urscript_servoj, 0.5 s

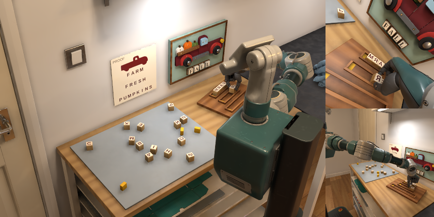R joints 74 86 -98 59 123 -42 -41, 448 -654 56, -8 0 -100, 100 0 -8, 11, tips 15 28 124, 15 63 125, 6 45 63, -10 43 56, -22 42 51. Torso joints 686. Base. Camera -325 937 1220, 48 -64 -60, -80 -61 0
servoj([1.2951, 1.4937, -1.7035, 1.0307, 2.1510, -0.7382, -0.7207])
rq_move(225)
set_thumb([0.015, 0.028, 0.124])
set_index([0.015, 0.063, 0.125])
set_middle([0.006, 0.045, 0.063])
set_ring([-0.010, 0.043, 0.056])
set_little([-0.022, 0.042, 0.051])
set_torso([0.686])
set_base([0.000, 0.000, 0.0000])

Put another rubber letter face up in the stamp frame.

servoj([1.2281, 1.5156, -1.7013, 1.0466, 2.3173, -0.6374, -0.8576])
rq_move(255)
set_thumb([0.016, 0.040, 0.120])
set_index([0.017, 0.051, 0.121])
set_little([-0.021, 0.042, 0.051])
